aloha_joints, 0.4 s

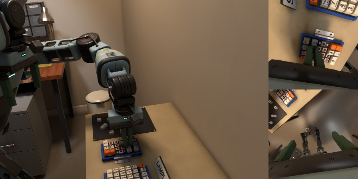R joints 151 32 -81 118 -56 99 -89, 351 -101 282, 0 0 -100, 0 -100 0, 110. L joints 129 8 -109 67 -76 76 -11, 597 33 40, 0 -1 -100, -92 -39 0, 7. Torso joints 348. Base. Camera 801 -652 546, -22 89 -40, 98 21 -6
[2.248, 0.134, -1.905, 1.171, -1.318, 1.330, -0.191, 0.06, 2.627, 0.557, -1.412, 2.064, -0.978, 1.721, -1.552, 1.00, 0.348, 0.000, 0.000, 0.000]

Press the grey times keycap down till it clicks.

[2.219, 0.125, -1.915, 1.150, -1.331, 1.312, -0.199, 0.08, 2.624, 0.556, -1.414, 2.058, -0.981, 1.723, -1.558, 1.00, 0.348, 0.000, 0.000, 0.000]
